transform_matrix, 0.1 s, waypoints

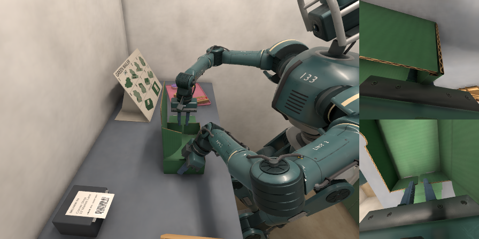R 474 -131 78, 1 -1 -100, 100 1 1, 23. L 486 98 24, 49 -1 -87, 0 100 -1, 10. Base. Camera 505 595 615, -2 -81 -58, -100 1 2
right matrix: -0.009 1.000 0.010 0.474 1.000 0.009 -0.006 -0.131 -0.006 0.010 -1.000 0.078; gripper: 0.023
left matrix: -0.870 0.001 0.494 0.486 -0.002 1.000 -0.007 0.098 -0.494 -0.007 -0.870 0.024; gripper: 0.010
base: 0.000 0.000 0.000

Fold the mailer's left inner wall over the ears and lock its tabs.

right matrix: -0.010 1.000 -0.002 0.473 1.000 0.010 -0.006 -0.132 -0.006 -0.002 -1.000 0.068; gripper: 0.025
left matrix: -0.864 0.003 0.503 0.489 -0.004 1.000 -0.012 0.101 -0.503 -0.012 -0.864 0.022; gripper: 0.025
